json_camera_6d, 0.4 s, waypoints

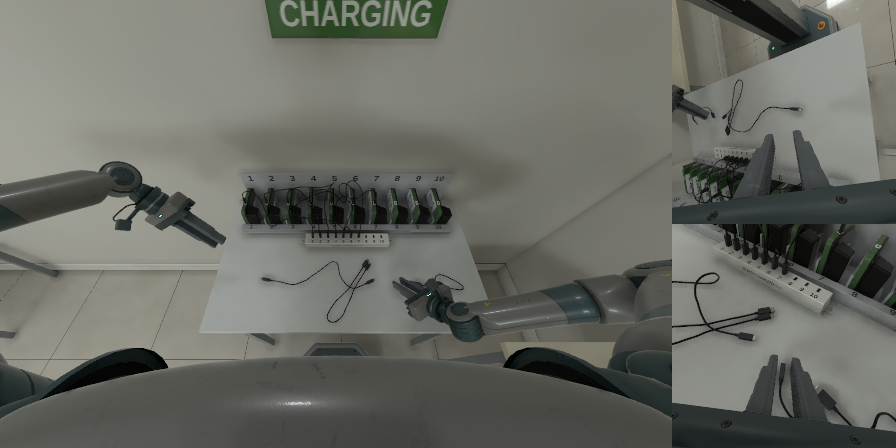R 219 205 780, -33 -10 94, 88 -39 27, 19. L -353 51 670, 55 58 60, -83 31 46, 28. Base. Head 0 56. Camera 804, 0 -56 -83
{"right": {"position": [0.219, 0.205, 0.780], "rotation": [-0.342, -0.913, -0.222, 0.879, -0.394, 0.269], "gripper": 0.019}, "left": {"position": [-0.353, 0.051, 0.670], "rotation": [-0.080, 0.749, -0.658, -0.833, 0.311, 0.457], "gripper": 0.028}, "base": [0.000, 0.000, 0.000], "head": [-0.002, 0.977]}

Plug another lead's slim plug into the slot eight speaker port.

{"right": {"position": [0.220, 0.219, 0.799], "rotation": [-0.327, -0.917, -0.230, 0.882, -0.383, 0.275], "gripper": 0.019}, "left": {"position": [-0.352, 0.051, 0.669], "rotation": [-0.080, 0.749, -0.658, -0.834, 0.311, 0.456], "gripper": 0.028}, "base": [0.001, 0.000, 0.000], "head": [0.004, 0.967]}
